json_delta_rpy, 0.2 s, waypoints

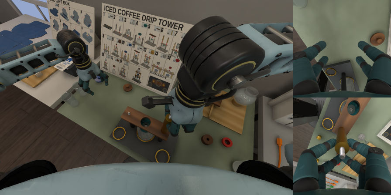R 243 -81 1021, 2 0 -100, 100 7 2, 17, tips 19 -17 129, 19 16 130, -19 4 127, -19 -5 127. L 463 240 892, 0 0 -100, 71 -71 0, 62, tips 19 39 131, 19 -39 131, -19 -39 131, -19 39 131. Base. Head 0 58. Camera 122 1 1334, 53 0 -85, 0 -100 0

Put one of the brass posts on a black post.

{"right": {"position": {"x": -12.0, "y": 2.0, "z": 0.0}, "rotation": {"roll": -0.1, "pitch": 0.0, "yaw": -40.0}, "grip": 0.02, "thumb": {"thumb_x": -0.2, "thumb_y": 27.7, "thumb_z": -14.8}, "index": {"index_x": 0.0, "index_y": -45.0, "index_z": -35.0}, "middle": {"middle_x": 0.0, "middle_y": -32.8, "middle_z": -27.1}, "ring": {"ring_x": 0.0, "ring_y": 32.9, "ring_z": -26.1}}, "left": {"position": {"x": -0.1, "y": -0.5, "z": 0.2}, "rotation": {"roll": 0.3, "pitch": -0.2, "yaw": -0.3}, "index": {"index_x": 0.0, "index_y": -0.2, "index_z": 0.0}, "middle": {"middle_x": 0.0, "middle_y": 0.3, "middle_z": 0.0}, "ring": {"ring_x": 0.0, "ring_y": 0.2, "ring_z": 0.0}}, "base": {"forward": -0.3, "left": 0.0, "turn_left": 0.0}, "head": {"pan": -0.1, "tilt": -0.1}}
